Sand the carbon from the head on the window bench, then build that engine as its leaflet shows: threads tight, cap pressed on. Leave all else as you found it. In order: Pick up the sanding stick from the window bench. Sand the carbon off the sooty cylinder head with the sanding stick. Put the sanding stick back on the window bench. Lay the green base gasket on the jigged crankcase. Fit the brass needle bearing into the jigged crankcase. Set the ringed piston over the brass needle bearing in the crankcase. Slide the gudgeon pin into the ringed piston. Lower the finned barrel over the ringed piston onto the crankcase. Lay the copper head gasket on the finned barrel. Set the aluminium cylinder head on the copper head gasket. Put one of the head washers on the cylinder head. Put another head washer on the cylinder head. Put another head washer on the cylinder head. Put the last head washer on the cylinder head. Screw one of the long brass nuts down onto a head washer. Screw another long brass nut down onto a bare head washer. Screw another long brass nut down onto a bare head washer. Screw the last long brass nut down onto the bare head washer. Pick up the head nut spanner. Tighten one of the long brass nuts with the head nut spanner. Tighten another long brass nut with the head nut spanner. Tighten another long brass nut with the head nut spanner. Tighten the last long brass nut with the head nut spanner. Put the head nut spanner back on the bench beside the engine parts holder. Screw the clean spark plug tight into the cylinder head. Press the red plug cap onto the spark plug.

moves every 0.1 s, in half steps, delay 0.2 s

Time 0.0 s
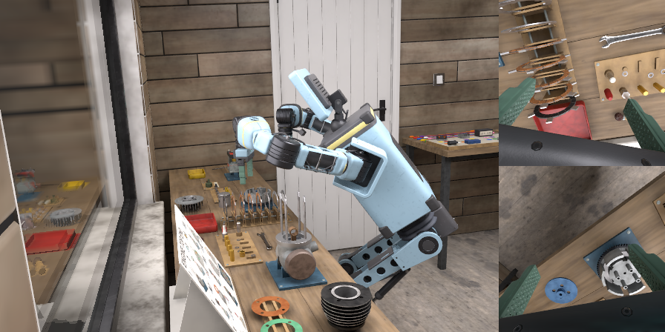C513 R538616775499600500477500403110e569575844 L491613688500600500478500402110e524572619

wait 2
R502500496497502500500
R504502489495506496500
R508504484491508494500
R509504478487512493500
R511504472482516489500e502504503
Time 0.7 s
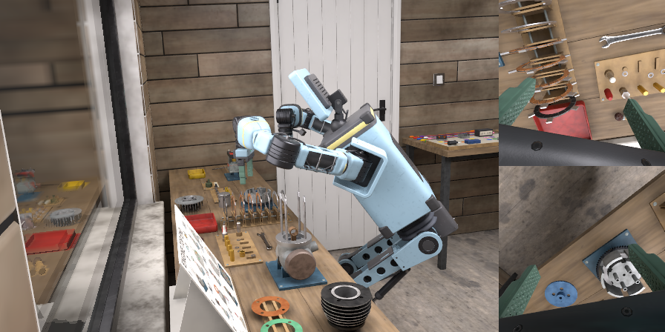C513 R538616774501600497474498404110e569576844 L491613688500600500478500402110e524572619

R513502465477520487500
R517500459475526484500
R520498454474530479500
R521492449472532476500e503512508
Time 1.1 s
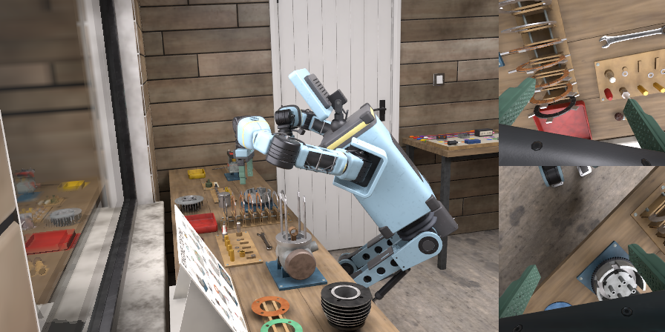C513 R541617767508598482460487409110e569577845 L491613688500600500478500403110e524572619

R519486443468536471500e504508505
R518480441466540465500e504512505
R515472441464544459500e503522508
R510462440465548454500e504522509
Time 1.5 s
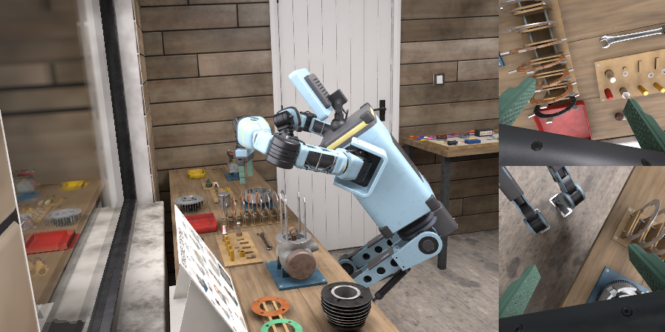C513 R546615755519588457435479427110e570580846 L491614688500600500478500403110e524572619

R502454440464552447500e504520512
R495446444464554439500e504526509
R484438452463554432500e506522508
R471432459461554426500
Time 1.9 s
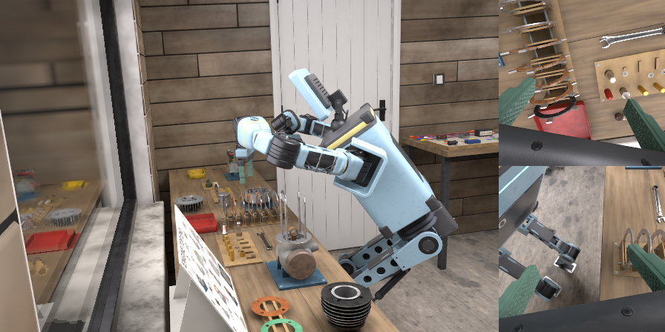C513 R547606742526564427408494462110e570584848 L491614688500600500478500403110e524572619

R457432467462554421500
R443434478462554411500
R428438492461554406500
R415446507460552402500
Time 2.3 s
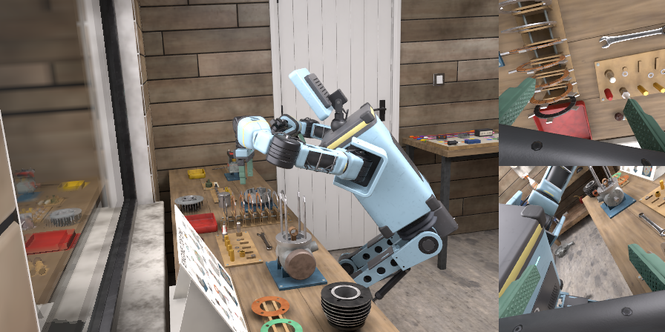C513 R540591733517526405411545496110e571589849 L491613688500600500478500403110e524572619

R405458520457550397500
R397472530456548396500
R395488540454546397500
R398502545454544400500
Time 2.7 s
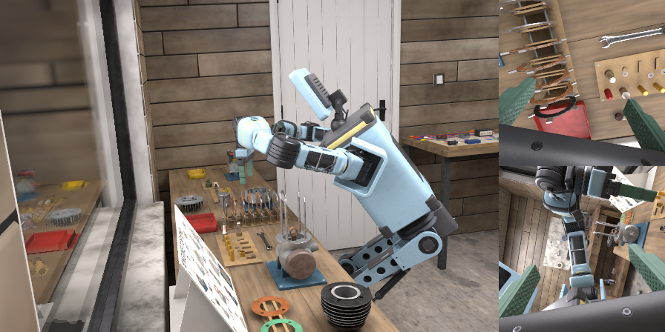C513 R520580736485494401468595499110e574595851 L491613688500600500478500403110e524572619

R406514549455542401500
R416526549456540406500
R428534547459540413500
R440544546464540417500
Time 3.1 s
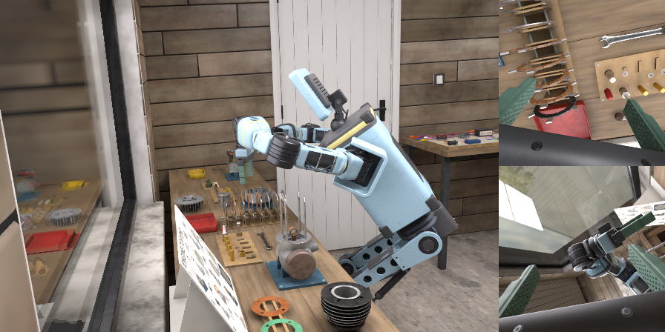C513 R498581746446489417537586465110e575597852 L491613688500600500478500402110e524572619

R453550544467542420500
R466556541470540425500
R479562536475538428500
R493562533481538432500
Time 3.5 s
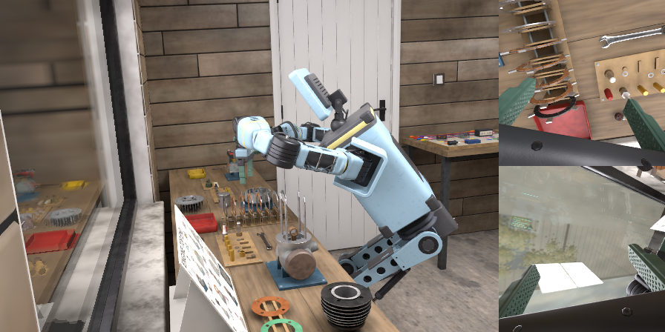C513 R486591756422511438561538430110e574596852 L491613688500600500478500402110e524572619

R506562528485538434500
R519562525487536437500
R533560523491534439500
R544554522495530441500
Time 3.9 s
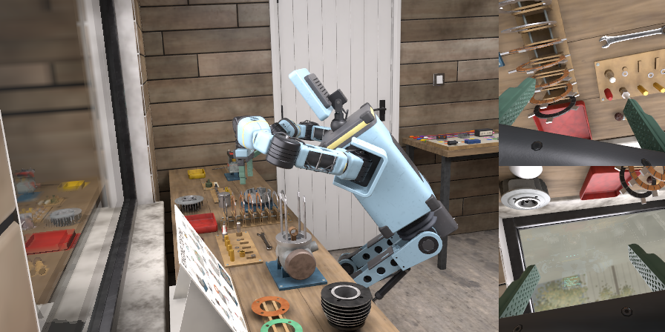C513 R486605763422545457547496412110e572593850 L491613688500600500478500403110e524572619

R551548521498528444500
R557544519502528446500
R561536517504526449500
R563528517506522452500
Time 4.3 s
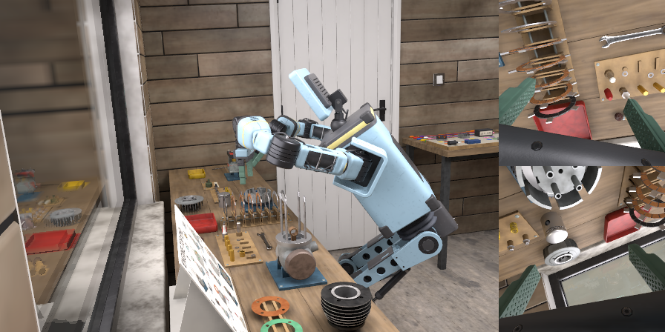C513 R496617768440574471519478404110e570590848 L491613688500600500478500403110e524572619

R563522517507520457500
R562516516508518461500
R559510515511514464500
R555504516511512469500e492496493
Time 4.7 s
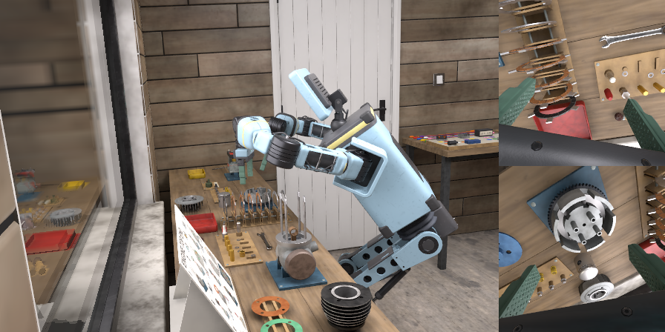C513 R510623771465592483494480402110e568586846 L491613688500600500478500403110e524572619

R549502515509510473500
R544500512509510476500
R538496511510508480500
R532496509509506483500
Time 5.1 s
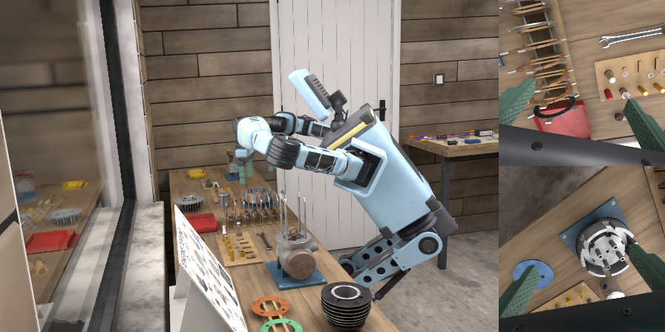C513 R521623775486599493482490402110e567585845 L491613688500600500478500402110e524572619

R524496509506504485500
R516498508504502489500
R511498504
R506500501500502497500
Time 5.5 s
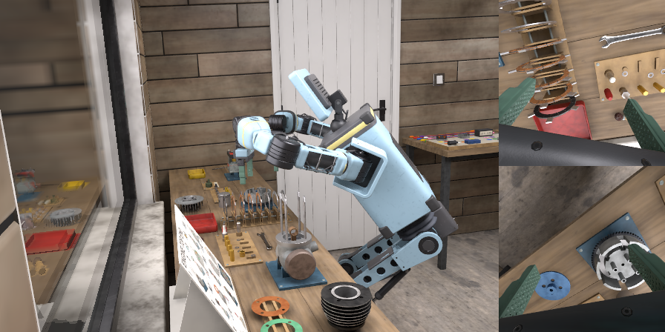C513 R528623777498600499477499403110e566583844 L491613688500600500478500402110e524572619

hold
R500500500500500500500
hold
hold
hold
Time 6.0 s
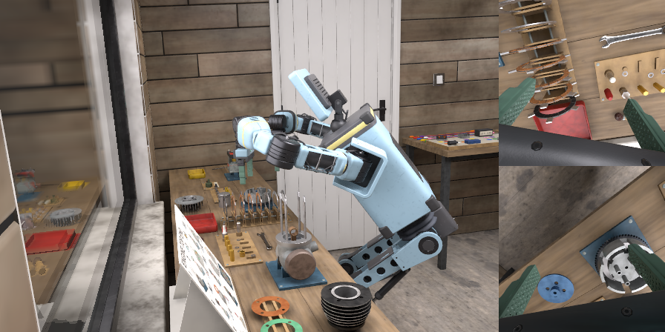C513 R529623777499600500476500403110e566583844 L491613688500600500478500403110e524572619

L501502502502500499500
L504504505503500498500
L509506508506500495500
L513506513510500493500e502500496
Re497506500 L517508515511500492500e504498495
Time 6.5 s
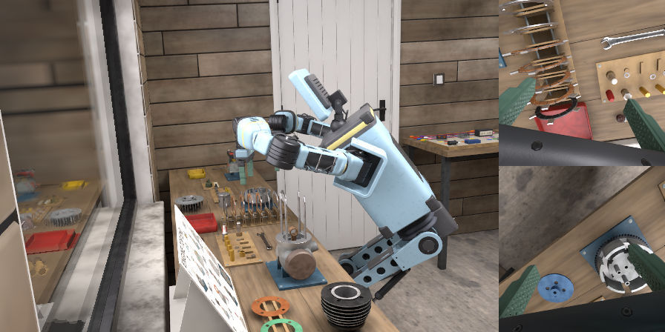C513 R529622777499600500476500403110e566583844 L492614688502600502478502403110e524573619

L519510518514500489500e502506493
L521512521517500487500e503510490
L524510525519500485500e503510490
L529508528521498481500e503510490
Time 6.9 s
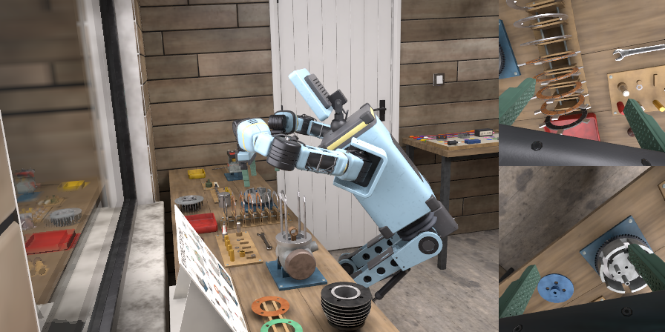C513 R529623777499600500476500403110e566584844 L496616692509599512479514403110e524573618

L531506531524496479500e504508489
L531502534527494479500e506510485
L532500536529494478500e506512485
L532496539531492474500e506514485
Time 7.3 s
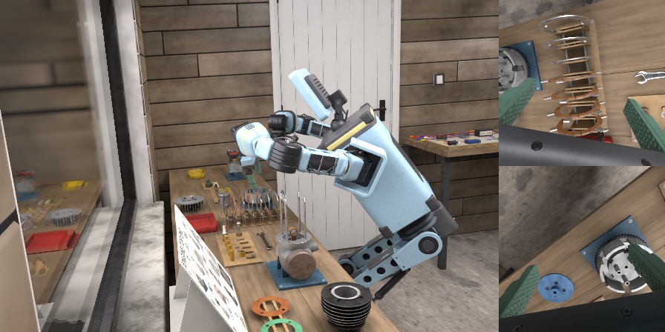C513 R529622777499600500476500403110e566584844 L502617699522593529484533407110e525575616

L532488541532486473500e506516485
L529482541533484470500e508518481
L524476542536480468500e508516484
L516470541535476466500e509514483
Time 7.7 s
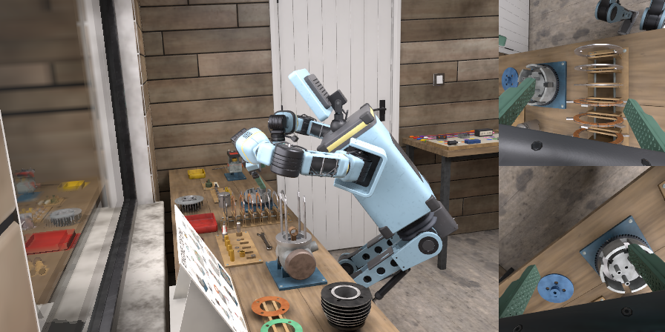C513 R529622777499600500476500403110e566584844 L509615708535578551500555417110e526578612

L508464540533472465500e509516483
L496458538532466460500e511516482
L485454534530462454500e511512484
L474452532528458448500e511512484
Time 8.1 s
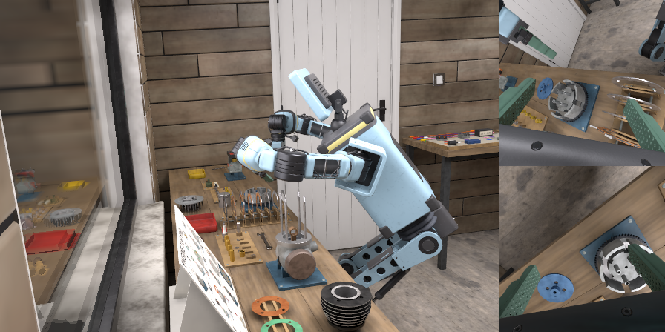C513 R529622777499600500476500403110e566584844 L512608717540551576532570436110e528581609

L462450529525456443500e507516487
L451448525520452434500e506514491
L441448522518450421500e505506494
L436452521516454412500e500500500
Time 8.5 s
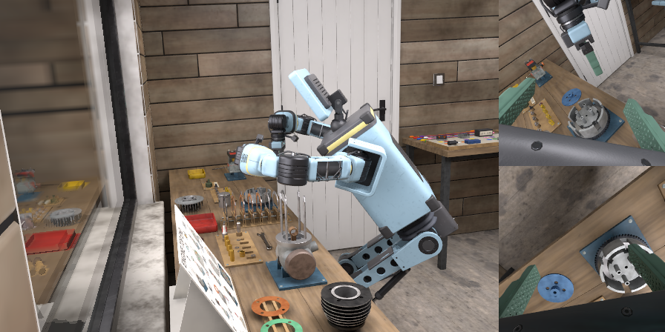C513 R529622777499600500476500403110e566584844 L505598723525520595576557468110e530584606

L437456520514460409500
L445460517515466411500
L451466515515470413500
L455470514514476416500
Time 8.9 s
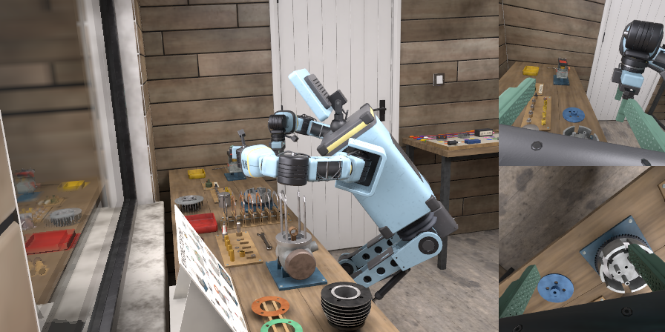C513 R529622777499600500476500403110e566584844 L491588728498501600600496502110e530584606

L460474513517478417500
L464478512517480417500
L467482513518482418500
L470486513520482417500
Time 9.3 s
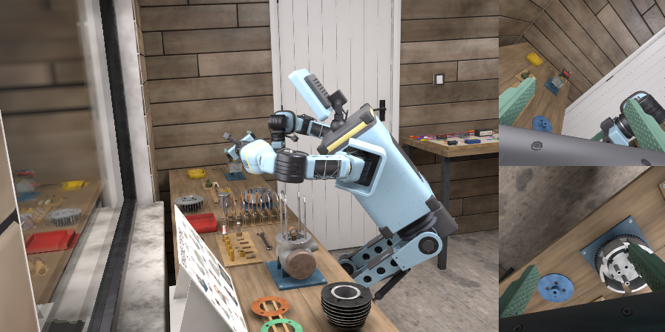C513 R529622777499600500476500403110e566584844 L482582731478497598575436515110e529583608

L474492512520482417500
L476494511521482419500e491492514
L480498510521482419500e492486516
L482502509523480415500e493490513
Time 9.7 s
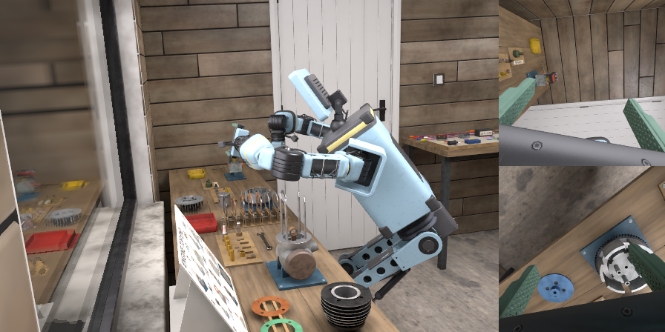C513 R529622777499600500476500403110e566584844 L475579733464501593520403509110e526581611

L487508510523480417500e491492517
L490510510522480420500e492490516
L493514508521478421500e494488515
L496520505519476420500e492492516
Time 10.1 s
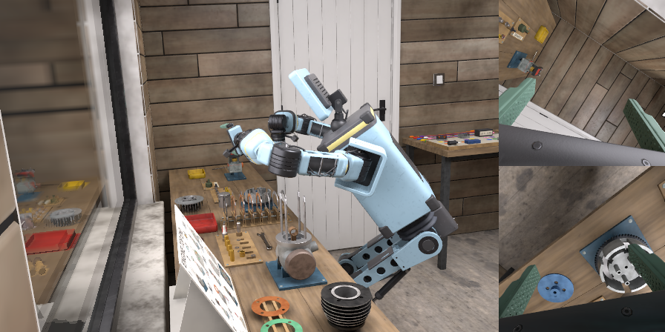C513 R529622777499600500476500403110e566583844 L472580735454512588459409491110e524579615

L498522501518474421500e492492516
L500528500516472425500e494490515
L504534495513468425500e494492515
L507540490509464426500e494492515
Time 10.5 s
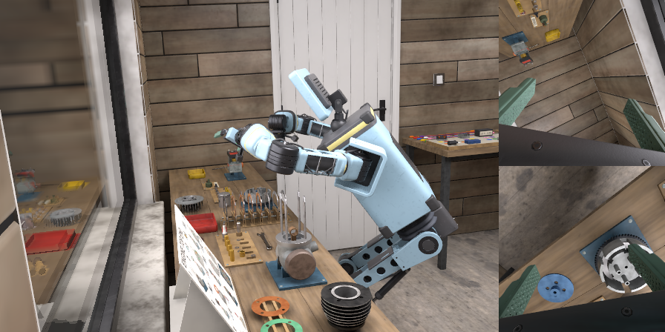C513 R529622777499600500476500403110e566584844 L471585736449529581420450468110e523577618

L509546483504460426500e494492515
L511548472498460431500e494496515
L513548465492462440500e494500512
L518548461488464448500e494502509
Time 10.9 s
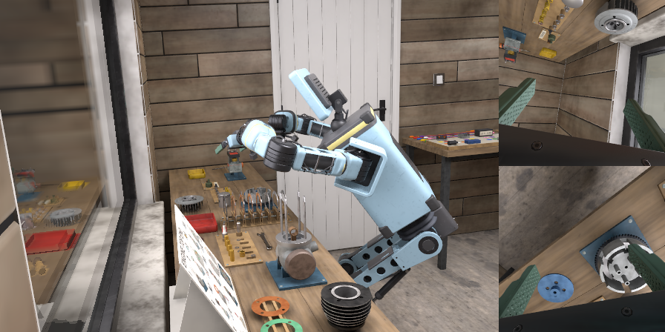C513 R529622777499600500476500403110e566583844 L473594733450553569419500442110e521575622

L520544457485468454500e496500508
L520540454481472459500e496500508
L522532453479476466500e496500508
L523528455479478469500e496502505
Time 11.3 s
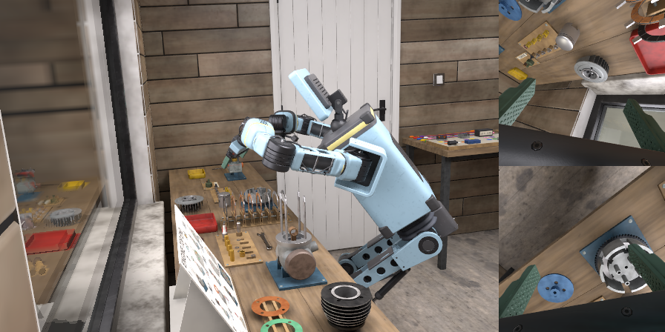C513 R529623777499600500476500403110e566584844 L477604724460577550442521421110e520575623

L523526455478480471500e495506506
L524522456481484475500
L526516458482488476500
L524512459480488477500e498500504
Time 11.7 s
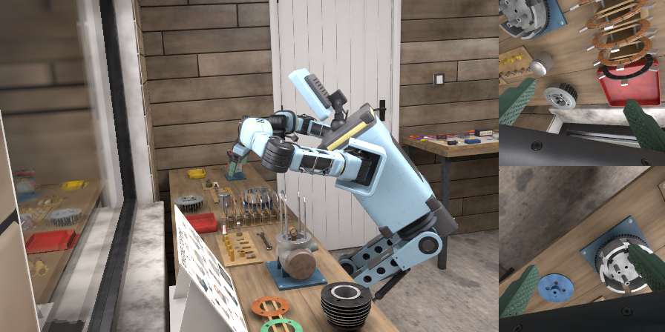C513 R529622777499600500476500403110e566584844 L483610714473591531460519410110e519576625

L524510462481490479500e496504505
L522508466484492482500e497508502
L520504467483492485500e497506502
L518502471485494487500e498500504
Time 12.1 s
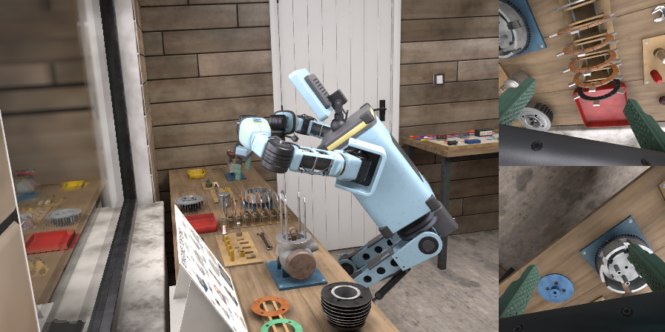C513 R529623777499600500476500403110e566584844 L488612705486598516470512405110e519576625

L517502477489496488500e500500500
L514502479490496490500e498504501
L511500482491496492500e500500500
L510500487492498493500e500500500
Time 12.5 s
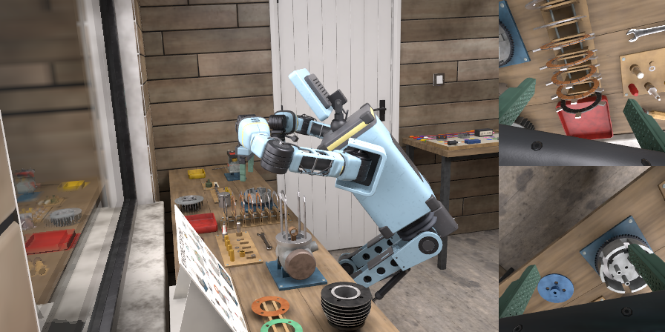C513 R529623777499600500476500403110e566584844 L492613699495600506475505403110e519577625

L507498490494498495500e498504501
L505498494496498495500
hold
hold
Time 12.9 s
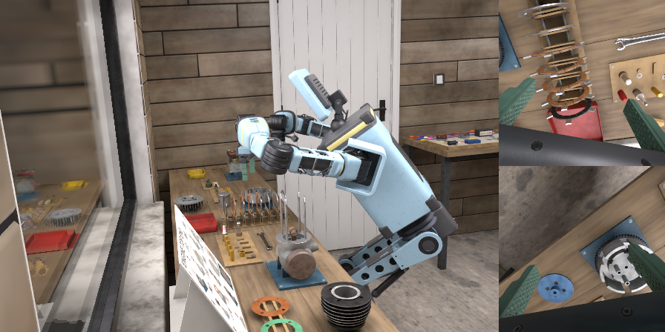C513 R529622777499600500476500403110e566584844 L494612696500600501478501403110e519577626

hold
B501502503
B503507510
B505513518
L498502494 B506519525
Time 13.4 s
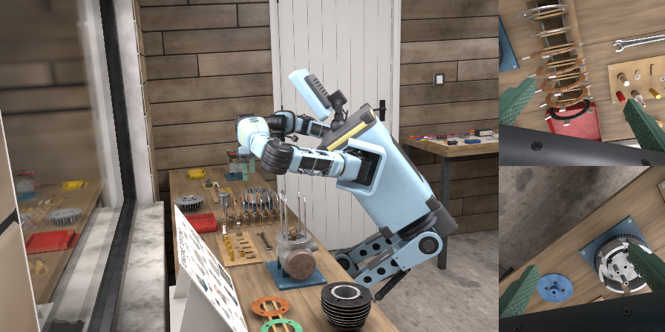C513 R528622776499600500477499403110e565584843 L494612695501600500478500402110e519578625

B508524532
R499500498 B509528538
B510532542
B511534545
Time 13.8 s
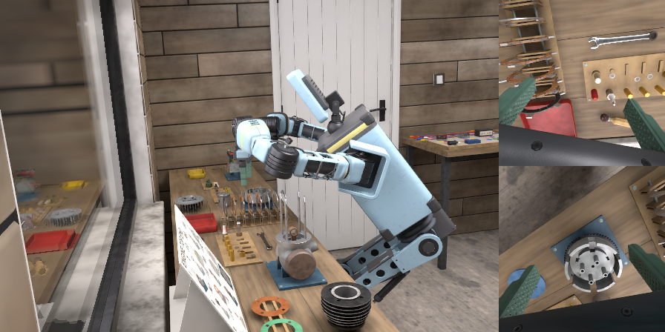C513 R519622759499600500485499401110e552584831 L491612675500600500487500401110e521578610

B512535547
B512535548
B511535547
B510533544
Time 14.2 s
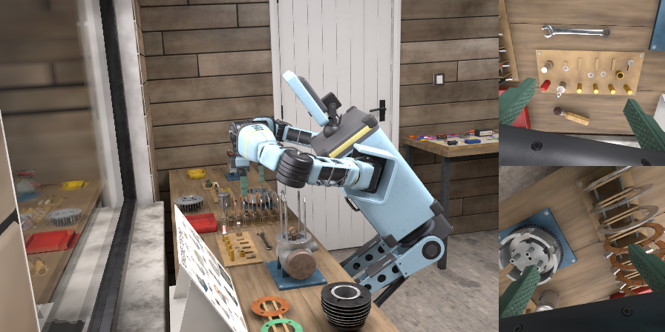C513 R506623729499600500500500400110e529584806 L490613642500600501501501400110e529578583

B510530541
B509526536
B507522530
B506516523
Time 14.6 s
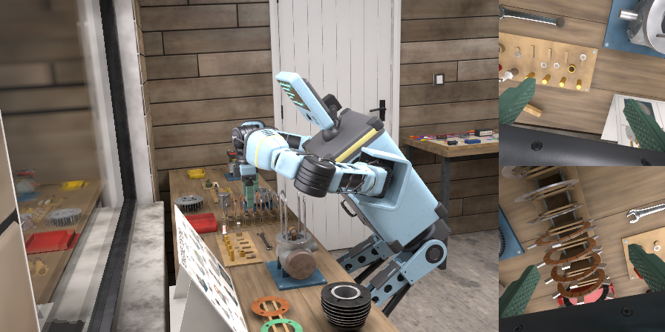C513 R498622700499600500513500401110e510584778 L494612611500600501514501401110e541578557

B504511515
B502505507
hold
hold
